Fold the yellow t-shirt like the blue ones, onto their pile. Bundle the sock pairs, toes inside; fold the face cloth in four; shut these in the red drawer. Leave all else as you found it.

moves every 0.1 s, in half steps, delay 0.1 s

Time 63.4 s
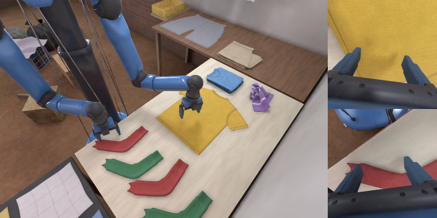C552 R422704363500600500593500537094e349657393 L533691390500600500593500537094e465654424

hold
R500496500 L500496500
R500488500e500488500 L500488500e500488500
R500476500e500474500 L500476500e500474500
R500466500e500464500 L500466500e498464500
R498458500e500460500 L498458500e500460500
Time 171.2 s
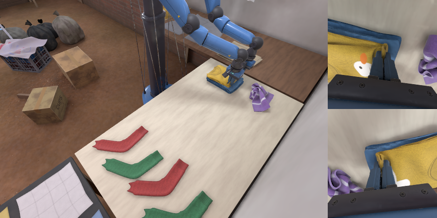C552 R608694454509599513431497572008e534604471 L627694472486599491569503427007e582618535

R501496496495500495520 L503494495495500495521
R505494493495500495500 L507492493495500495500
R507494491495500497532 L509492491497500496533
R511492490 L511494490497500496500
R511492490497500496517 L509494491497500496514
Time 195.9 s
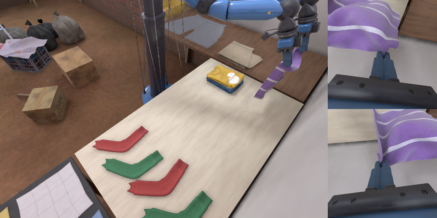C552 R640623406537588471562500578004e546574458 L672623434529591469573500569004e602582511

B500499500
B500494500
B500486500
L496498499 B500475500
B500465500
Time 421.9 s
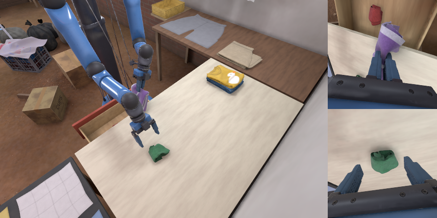C552 R479690350530590468573500569094e408642428 L459680427475591466568541560011e456656518

L434526520501500504500
L443530511503500506500
L453534499
L462542490503500504500
L467552485505500503500
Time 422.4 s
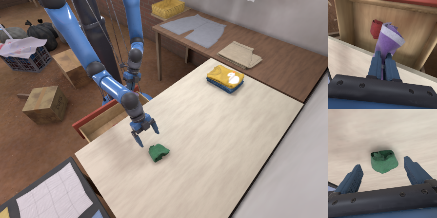C552 R479690350530590468573500569094e408642428 L443688430473591468567541561011e451658524

L471558482503500504500
L473562482503500504500
L475562482502500502500
L477560481502500502500
L481560481502498500500
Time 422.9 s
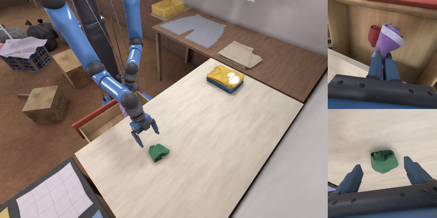C552 R479690350530590468573500569094e408642428 L435706425471592473567540563011e450657521

L481560483
L484554486500500498500
L488546488
L491532491502500500500
L495518497
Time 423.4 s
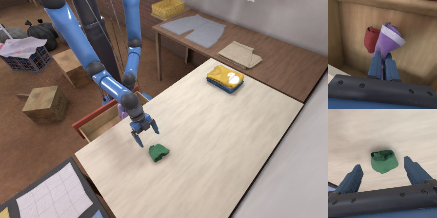C552 R479690350530590468573500569094e408642428 L431721421473593474568537563011e449656515

L498506498
L500502500
hold
hold
hold
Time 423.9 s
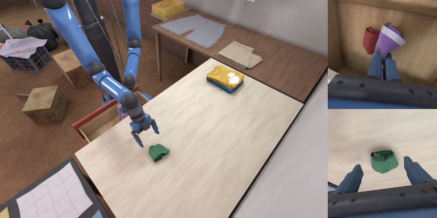C552 R479690350530590468573500569094e408642428 L430722420473593475568537564011e448655514

hold
hold
L500500502498498500500
hold
hold
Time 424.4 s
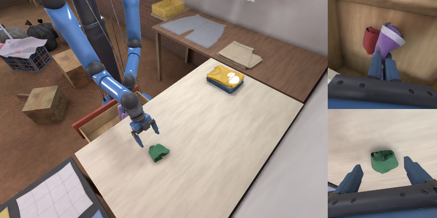C552 R479690350530590468573500569094e408642428 L430723420473593474567537564011e449655514

L498498498
hold
hold
hold
hold
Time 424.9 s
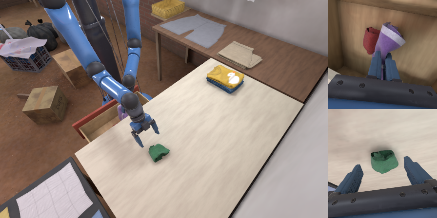C552 R479690350530590468573500569094e408642428 L430723420473593474567537564011e448655514

hold
hold
L500504500
L500508498
L501514496
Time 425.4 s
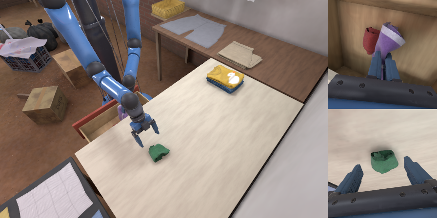C552 R479690350530590468573500569094e408642428 L430723420473593474567537564011e448655514

L504520499
L511524508502500500500
L519524515
L521520521504498497500
L524518523503498495500
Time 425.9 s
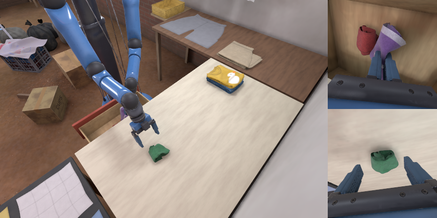C552 R479690350530590468573500569094e408642428 L433729422474593475568536564011e449655513

L526518522503500495500
L526518522505500495500
L523520521507500493500
L521524521509500493500
L519526519509498493500
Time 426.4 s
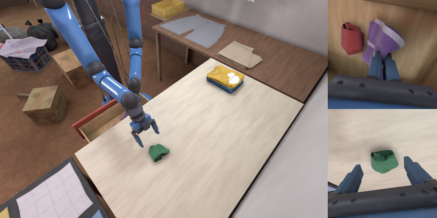C552 R479690350530590468573500569094e408642428 L440735428479596480570530565011e450656516

L519526517507498491500
L519528517507500491500
L519528517509500491500
L516528514509500491500
L514530512509500491500
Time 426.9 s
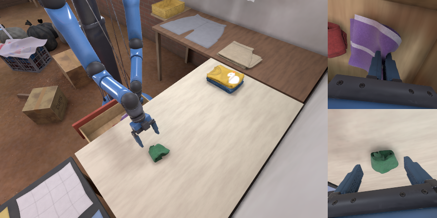C552 R479690350530590468573500569094e408642428 L446744433487598487571519568011e450655514

L510530511509500493500
L507526509507500493500
L507516507505498493500
L505510505505498495500
L501504504504500497500
